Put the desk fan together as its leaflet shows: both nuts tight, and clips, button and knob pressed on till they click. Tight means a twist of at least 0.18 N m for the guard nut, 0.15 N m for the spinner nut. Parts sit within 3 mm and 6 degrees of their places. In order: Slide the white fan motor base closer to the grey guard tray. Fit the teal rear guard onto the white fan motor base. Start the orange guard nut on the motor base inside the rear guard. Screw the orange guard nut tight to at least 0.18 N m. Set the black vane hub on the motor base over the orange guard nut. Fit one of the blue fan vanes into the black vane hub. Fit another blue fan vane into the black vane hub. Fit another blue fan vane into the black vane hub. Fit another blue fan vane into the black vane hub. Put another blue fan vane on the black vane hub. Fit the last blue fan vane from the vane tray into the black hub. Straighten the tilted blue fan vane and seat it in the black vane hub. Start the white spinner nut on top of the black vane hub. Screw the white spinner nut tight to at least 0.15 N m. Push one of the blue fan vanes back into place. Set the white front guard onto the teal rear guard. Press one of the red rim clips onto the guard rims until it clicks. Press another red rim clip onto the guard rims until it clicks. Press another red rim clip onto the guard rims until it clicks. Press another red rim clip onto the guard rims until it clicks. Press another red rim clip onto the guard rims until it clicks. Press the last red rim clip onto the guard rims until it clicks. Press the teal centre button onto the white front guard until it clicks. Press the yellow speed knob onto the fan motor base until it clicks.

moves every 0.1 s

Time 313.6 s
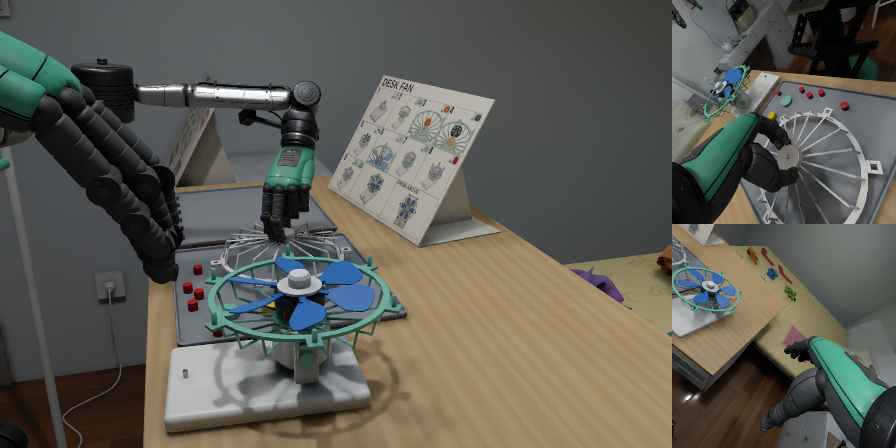C519 R463528318500600500591500540096t515488623i521606624m504606625r487607622l472604602e395526252 L477587493500600501522499598034t515479624i523431625m506430625r490459557l478459552e406534502

L500448498500495500500t501489498i500504499r499499499l500499499
L501440494500494500500
L503443479500493500500r499499499e499487501
L506452463500492500500r500499499e500488500
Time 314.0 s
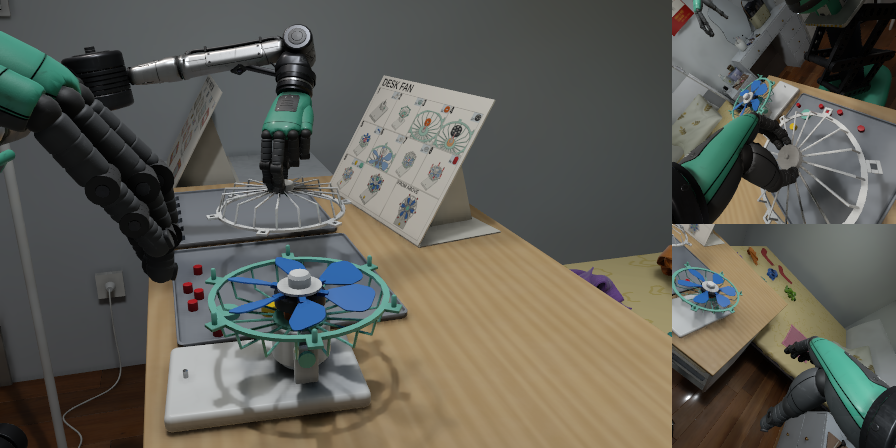C519 R463528318500600500591500540096t515488623i521606624m504606625r487607622l472604602e395526252 L478564487500600500512500599034t515479624i524431625m506430625r490458556l478458551e405530503

L509467448500492501500
L510478440500493500500
L510486436500493500500
L510487436499493500500
